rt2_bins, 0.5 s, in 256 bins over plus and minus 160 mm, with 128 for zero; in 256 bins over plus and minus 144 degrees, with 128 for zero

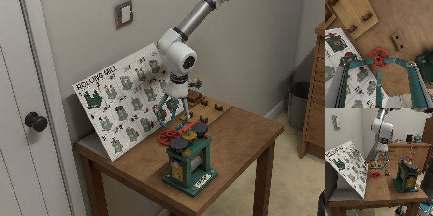R 601 -148 74, 19 -8 -98, -11 99 -10, 40, tips 0 -26 200, 23 13 200, -23 13 200. Base. Camera 198 1083 972, 28 -79 -54, -95 -30 -6

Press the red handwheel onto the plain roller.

0 135 122 87 128 128 128 197 128 128 128 128 128 128 128 128 128 128 128 128
